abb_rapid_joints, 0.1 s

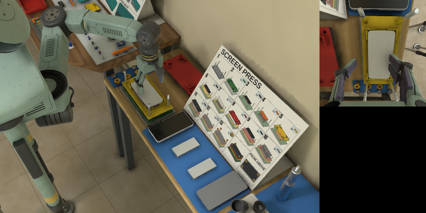R joints -71 99 78 124 76 95 35, 609 49 81, 0 0 -100, -100 -1 0, 83. Torso joints 530. Camera 154 -799 1099, 32 55 -77, 86 -51 -1
MoveAbsJ [-70.8,99.2,78.0,124.1,75.7,94.5,34.7], vmax, fine, tool0;
g_MoveTo 83.3;
Set_torso [529.6];

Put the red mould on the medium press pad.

MoveAbsJ [-66.4,100.0,79.0,114.8,76.3,95.5,39.0], vmax, fine, tool0;
g_MoveTo 120.0;
